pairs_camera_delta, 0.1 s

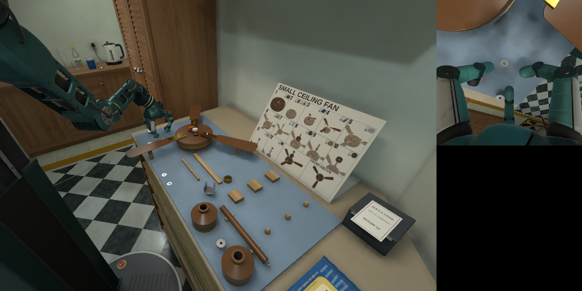R -282 -57 987, 4 82 57, -86 32 -40, 46, tips 0 -38 145, 24 14 137, -24 14 137. Base. Camera 566, -2 -81 -58

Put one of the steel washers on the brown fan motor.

position x=+10 y=+5 z=+8 rotation rx=+0.8 ry=-2.0 rz=-0.7 grip=-13 thumb thumb_x=+0 thumb_y=+11 thumb_z=-8 index index_x=-4 index_y=-2 index_z=-1 middle middle_x=+4 middle_y=-2 middle_z=+0 | base forward=+0 left=+0 turn_left=+0.0
